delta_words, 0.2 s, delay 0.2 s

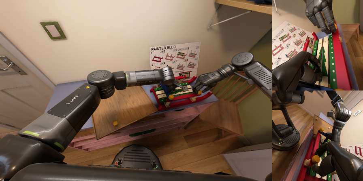R 394 442 351, 0 100 0, -100 0 -6, 32, tips 15 23 125, 24 71 125, 6 70 125, -10 40 66, -21 39 60. L 236 499 400, 0 100 0, -74 0 -68, 16, tips 15 -31 124, 24 -62 125, 6 -62 125, -10 -40 66, -21 -39 60. Base. Head 3 49. Camera 578, 0 78 63, 100 0 0

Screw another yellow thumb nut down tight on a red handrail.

R left 1 away 1 ccw 14 open 1t500500500i500500500m500500500r500500499l501500500 L left 4 down 18 near 3 tipaway 0 open 13t503512503i500500500m500499501r500500499l500500499 B500500500
